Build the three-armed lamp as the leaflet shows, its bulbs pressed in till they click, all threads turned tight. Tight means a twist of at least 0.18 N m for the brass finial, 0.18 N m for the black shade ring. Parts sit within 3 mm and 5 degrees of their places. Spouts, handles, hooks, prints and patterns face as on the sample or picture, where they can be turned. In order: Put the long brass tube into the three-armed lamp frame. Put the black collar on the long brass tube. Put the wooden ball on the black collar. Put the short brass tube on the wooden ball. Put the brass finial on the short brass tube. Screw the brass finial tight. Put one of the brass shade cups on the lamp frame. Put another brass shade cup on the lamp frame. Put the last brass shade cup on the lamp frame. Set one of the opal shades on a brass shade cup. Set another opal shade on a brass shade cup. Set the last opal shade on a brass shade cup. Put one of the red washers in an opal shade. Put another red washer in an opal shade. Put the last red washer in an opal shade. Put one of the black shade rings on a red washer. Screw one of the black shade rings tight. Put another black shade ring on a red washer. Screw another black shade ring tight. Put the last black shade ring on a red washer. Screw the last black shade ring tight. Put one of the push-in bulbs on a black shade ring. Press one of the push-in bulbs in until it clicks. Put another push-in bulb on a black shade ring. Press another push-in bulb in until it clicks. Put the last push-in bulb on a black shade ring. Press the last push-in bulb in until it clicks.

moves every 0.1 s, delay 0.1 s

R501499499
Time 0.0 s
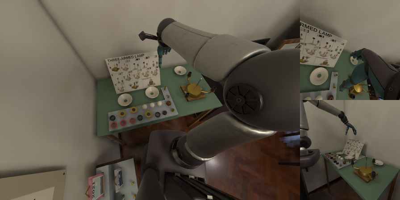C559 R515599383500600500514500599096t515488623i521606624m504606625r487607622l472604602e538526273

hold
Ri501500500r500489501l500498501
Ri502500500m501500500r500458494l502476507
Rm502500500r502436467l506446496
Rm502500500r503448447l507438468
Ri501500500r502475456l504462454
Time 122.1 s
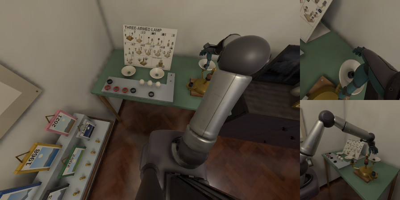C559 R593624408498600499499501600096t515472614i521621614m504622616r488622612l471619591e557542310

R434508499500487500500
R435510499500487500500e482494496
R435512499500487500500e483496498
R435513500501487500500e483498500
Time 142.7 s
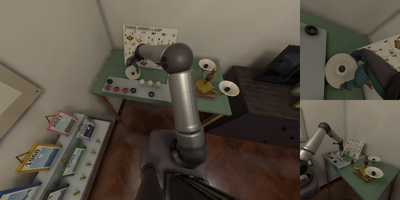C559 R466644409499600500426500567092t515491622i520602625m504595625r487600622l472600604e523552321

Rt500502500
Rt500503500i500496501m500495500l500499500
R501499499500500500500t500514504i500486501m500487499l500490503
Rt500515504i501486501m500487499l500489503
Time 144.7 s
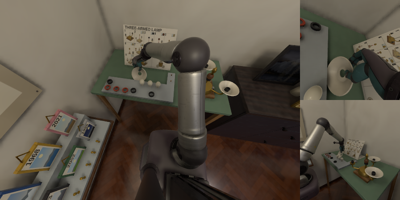C559 R475640405500600500426500567012t516532622i520563624m505556623r487600622l472562609e528547317

R501501501t499494502m499499501l501497500
R502503503i501499501m499499501l501497500
R502504505t500499500m500498501r500501499l500497500
R502506507t500502500i500497500l500497500
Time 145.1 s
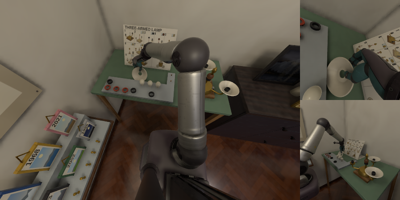C559 R475641406500600500426500567016t515528624i521563625m504554624r487600622l473557609e528548318

R502506507t500503499i500497499m500498499
R501505504t500504499i500496499m500498499r500499500l500498500
Rt500504499
Rm500498500r500498500
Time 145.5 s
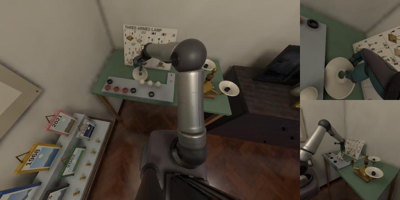C559 R475643408500600500426500567011t515530623i521560625m504552624r487601621l472554609e528550320

hold
R501499499t500498501i500499500m500500501
R502501500r500499500l500499500
R502503502
R503505504t500501500i500498500m500499500r500499500l500499500
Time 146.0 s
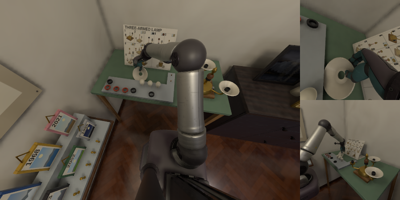C559 R475643408500600500426500567009t515531623i521560625m504551625r487599621l472553609e528550320

R503507505t500501500r500499500l500499500
R503508506t500502500m500498500r500499500
R503509506t500502500i500497500r500498500l500499500
R503509505t500503499i500497499m500498499l501499500
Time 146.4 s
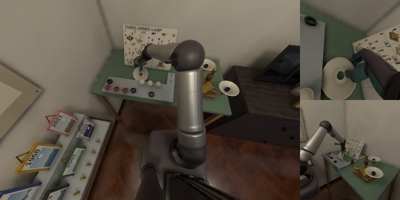C559 R476646410500600500426500567008t515531623i521559625m504550625r487598621l472552609e528552322

R503508504t500501500m500499500l501498500
R503506504m500499500r500499500
R503505504r500499500
R503505503i500499500
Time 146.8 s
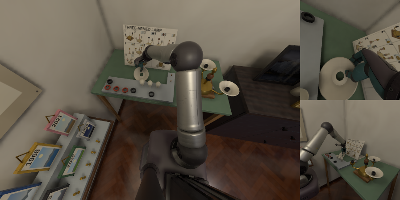C559 R477649412500600500426500567005t516533623i521557625m504548625r487596621l473550609e528554324

R502504503t500501500r500499500
R502503502r500499500
R502502502i500498500m500499500
Rr500499500l500499500
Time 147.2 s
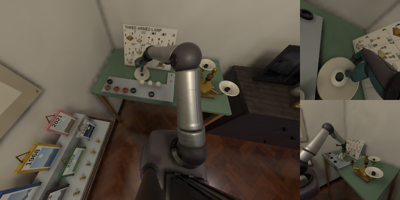C559 R477651413500600500426500567005t516533624i521557625m504548625r487595621l473550609e529556326

Rm500498499r500499500
Rt500502500i500498500
Rm500498499r500499500
Rr500499500
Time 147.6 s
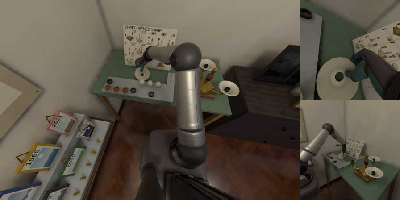C559 R477651414500600500426500567004t516533624i521555625m504548625r487594621l473549609e529556326

Rt500502499m500497499
Rt500501500m500498500
Rt499500500i500501500m501500500
Rt500498500i500502500m500503500r500503500l500502500
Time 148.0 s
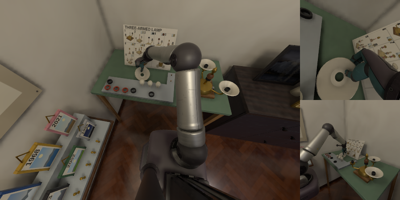C559 R477651414500600500426500567003t516533624i521555625m504547626r487594621l473549609e529556326

Rt500496500i500505500m500505499r500505500l500504500
Rt500490500i500511500m500514499r500510500l500511500
Rt500479500i500522500m500529499r500519495l500530500
Rt500470500i500531500m500533500r500525489l500534501
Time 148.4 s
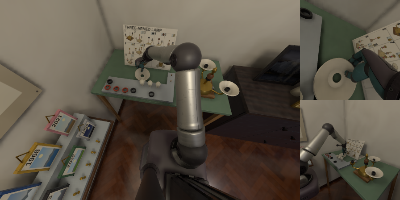C559 R477651414500600500426500567013t515529624i521560625m504553625r487599621l473553609e529556326

Rt500471500i500530500m500532501r500524485l499531498
Rt500484500m500521500r500514490l500518496
Rt500495500r500503498l500510496
Rr500495504l500508497
